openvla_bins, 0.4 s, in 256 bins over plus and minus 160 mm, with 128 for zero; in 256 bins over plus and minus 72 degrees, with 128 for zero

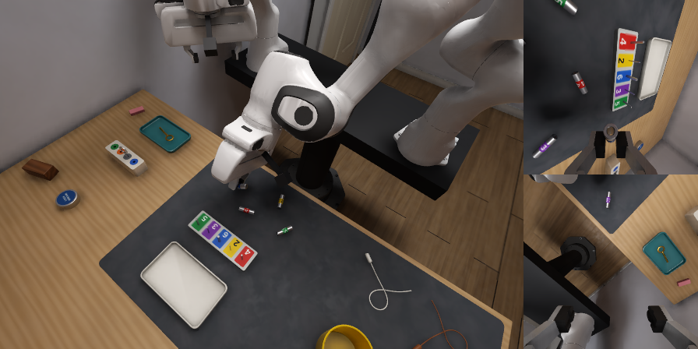R -111 -281 607, 1 60 80, -99 11 -7, 80. L -55 17 584, -38 83 41, -43 24 -87, 11. Camera 600, 4 -57 -82

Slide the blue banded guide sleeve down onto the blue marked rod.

128 128 128 128 128 128 255 120 146 108 92 169 147 0
